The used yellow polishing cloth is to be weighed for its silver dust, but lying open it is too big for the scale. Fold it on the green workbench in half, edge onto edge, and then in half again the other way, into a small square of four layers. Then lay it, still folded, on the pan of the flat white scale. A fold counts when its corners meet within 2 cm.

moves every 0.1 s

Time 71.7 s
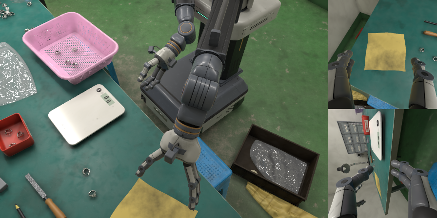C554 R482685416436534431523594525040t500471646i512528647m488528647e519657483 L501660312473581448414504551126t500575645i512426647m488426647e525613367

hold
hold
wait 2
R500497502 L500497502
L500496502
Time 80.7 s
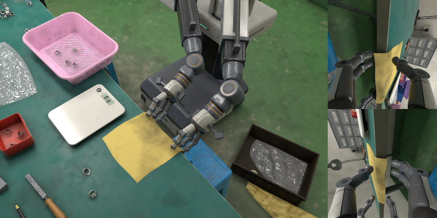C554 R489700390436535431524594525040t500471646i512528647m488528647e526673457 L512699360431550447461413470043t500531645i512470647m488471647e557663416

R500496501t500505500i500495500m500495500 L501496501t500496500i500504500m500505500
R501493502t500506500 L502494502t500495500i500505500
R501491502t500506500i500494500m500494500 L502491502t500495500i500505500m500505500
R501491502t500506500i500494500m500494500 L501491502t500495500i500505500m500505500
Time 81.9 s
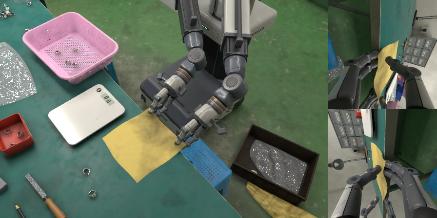C554 R490695391436535431524594525002t500490646i512509647m488509647e527668458 L513694361431550447461413470011t500514645i512486647m488486647e558659418

R501502502t500506500i500494500m500494500 L501502502t500495500i500505500m500506500
R501502502t500506499i500494499m500494499 L501502502t500495500i500505500m500506500
R501502501t500504499i500496499m500496499 L501501502t500495500i500505500m500506500
R501502501t500513493i500489495m500490495 L501501502t500495500i500505500m500506500
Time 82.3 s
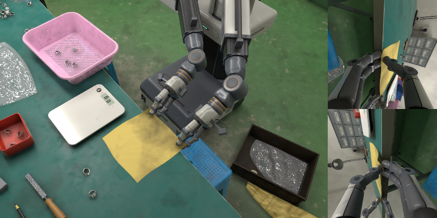C554 R491696391436535431524594525000t500494647i512506648m488505647e527669458 L514695361431550447461413470000t500508645i512491647m488493647e559660418

Rt500523486i500481490m500482490 L501501502t500495500i500506500m500506500
Rt500530480i500475486m500476487 Lt500495500i500506500m500506500
R500499501m500477487 Lt500494500i500506500m500505499
R500498501 L500498501t500487493i500510495m500512494
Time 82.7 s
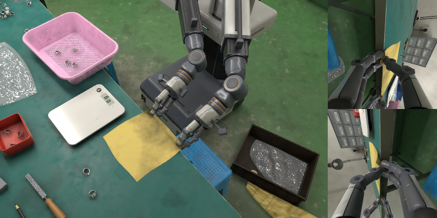C554 R491697391436535431524594525000t500496645i512505647m488503646e527670458 L514696362431550447461413470000t500507647i512495648m488495649e559660418

R499491501501499500500 L500492501500500499500t500475486i500519490m500521489
R499483501 L501484501501500498500t500468478i500526485m500527484
R499477501500498499500 L500477501502500498500
R499477501500498499500 L500476501502500498500t500470480
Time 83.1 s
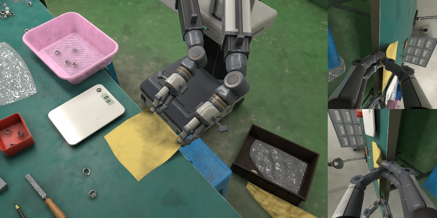C554 R491692391438536430524593526000t500496645i512504647m488503646e526665459 L514691362432552448459414468000t500504646i512497647m488497647e559656418

R499484501 L500483501501500498500i500524486
R499493501
hold
Rt500527482
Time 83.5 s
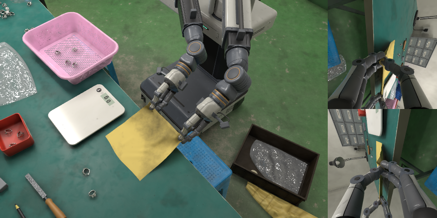C554 R491688391439536430524593527000t500497645i512504647m488503646e526662459 L514688362433553449458415467000t500503645i512498647m488497647e558652418

hold
hold
hold
hold
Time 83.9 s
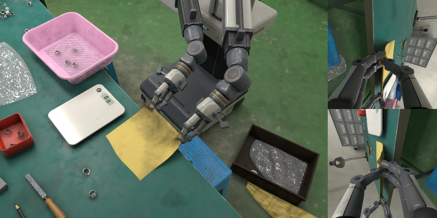C554 R491688391439536430524593527000t500497645i512504647m488503646e526662459 L514688362433553448458415467000t500503645i512497647m488497647e558652418

hold
hold
hold
hold
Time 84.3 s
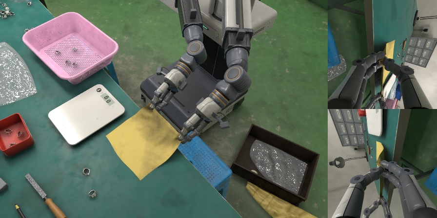C554 R490688391439536430524593527000t500497645i512504647m488503646e526662459 L514688362433553449458415467000t500503645i512497647m488497647e558652418

R502480502501498499500 L501479502502501498500
R503461503501496499500 L502460503504501496500
R504450505501496499500 L504449504505501494500
R504451505501496498500 L504451504505501494500
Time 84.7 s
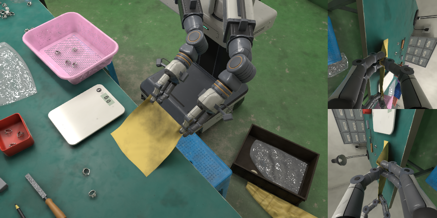C554 R492676392442538428524593529000t500497645i512504647m488503646e525651461 L515676363435559452453419464000t500503645i512497647m488497647e558640417

R504451504501495498500 L504451503505502494500
R504452504501495498500 L504452504504502494500
R504458504501496499500 L504457504504501495500
R503466504501497499500 L503465503503500496500
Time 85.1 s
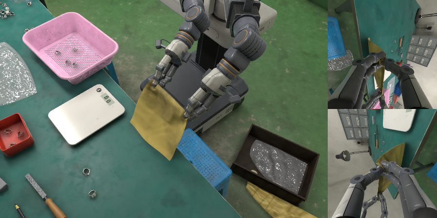C554 R494658393447541425524591532000t500497645i512504647m488503646e524635464 L517658364439567457446426460000t500503645i512497647m488497647e557622415

R501480502 L501480502502500498500
R499493501 L499493501
R496505498 L497505498
R493511495500501500500 L493511495
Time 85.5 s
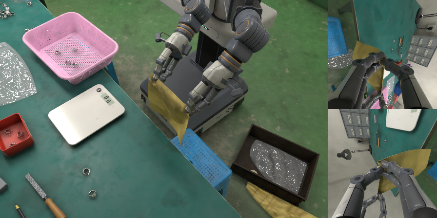C554 R493654394449541425524591533000t500497645i512504647m488503646e523632465 L517654364441569458445427459000t500503645i512497648m488497647e557618414

R487511490501502499500 L486511490
R481508485503503498500 L480508486
R476505482504504497500 L476505483499500500500
R475506481504504496500 L476506481499499500500
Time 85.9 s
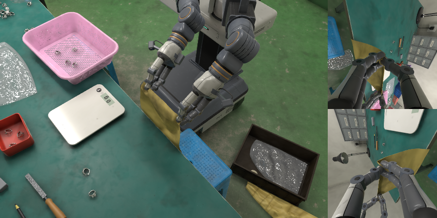C554 R487658388447545428528589536000t500497645i512504647m488503646e518633457 L510658359440569458445427459000t500503645i512497648m488497647e551621408

R477510482505505496500 L476511482
R478515484506506496500 L478516484499498500500
R480520484505506496500 L479520485
R480522485505505496500 L480521486498499501500
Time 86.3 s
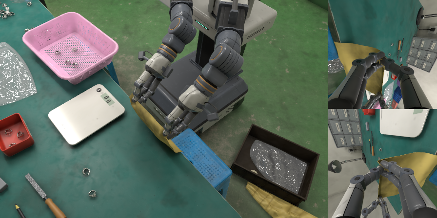C554 R478664380444553436535585540000t500497645i512504647m488503646e512634445 L501664351441568456446427458000t500503645i512497648m488497647e543626402

R481523486504504496500 L481523486
R482522487503504497500 L483523487499499500500
R485522489502503498500 L485522489
R489522492502502499500 L489522493
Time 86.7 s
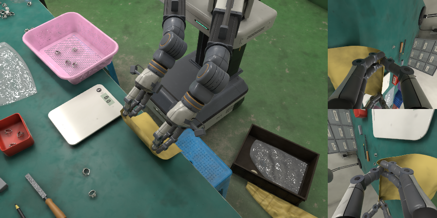C554 R471674374443558442541581542000t500497645i512503647m488503646e507640435 L494674345441567455446426459000t500503645i512497648m488497647e537634397

R496520498501501499500 L496521498499500501500
R503518504501500499500 L503518504
R512514511501500498500 L512514510499500502500
R518509515502500498500 L519509515498500502500
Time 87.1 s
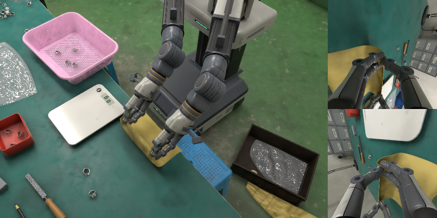C554 R471682375444560443543580543000t500497645i512503646m488503646e507645435 L495682346440566455448425460000t500503645i512497648m488497647e538641398

R521507518502500498500 L522507518498500502500
R521506519502500498500 L522506519498501502500
R520506519502501498500 L521506518498501502500
R519506517502501498500 L519507517499501502500
